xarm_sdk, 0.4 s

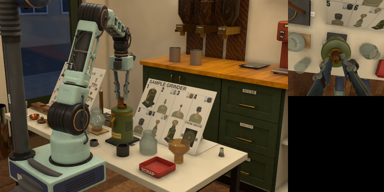R 473 220 235, -1 0 -100, 38 -93 0, 26. Base. Camera -605 -959 656, 70 67 -26, 69 -72 0
arm.set_servo_cartesian([473.2, 219.9, 234.6, 179.9, 0.4, 22.3])
arm.set_gripper_position(160)
base.move(0.0, 0.0, 0.0)

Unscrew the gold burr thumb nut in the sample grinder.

arm.set_servo_cartesian([472.6, 219.6, 234.0, 179.9, 0.4, -7.9])
base.move(0.1, 0.0, 0.0)
